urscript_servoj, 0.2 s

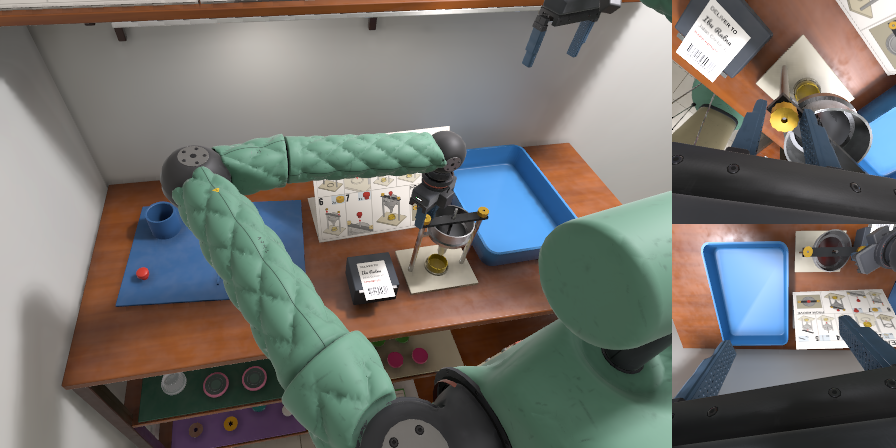R joints 129 65 -93 113 -61 113 -127, 583 -377 600, 0 0 -100, 0 100 0, 110. L joints 96 16 -95 117 93 -84 -60, 554 -140 233, 0 0 -100, 34 -94 0, 36. Torso joints 712. Base. Camera 16 380 1004, 59 -30 -75, -41 -91 4
servoj([2.2475, 1.1364, -1.6152, 1.9741, -1.0681, 1.9670, -2.2088]) # right
rq_move(0) # right
servoj([1.6744, 0.2870, -1.6592, 2.0466, 1.6253, -1.4713, -1.0415]) # left
rq_move(170) # left
set_torso([0.712])
set_base([0.000, 0.000, 0.0000])

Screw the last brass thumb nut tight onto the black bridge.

servoj([1.6747, 0.2873, -1.6595, 2.0481, 1.6227, -1.4694, -0.5627]) # left
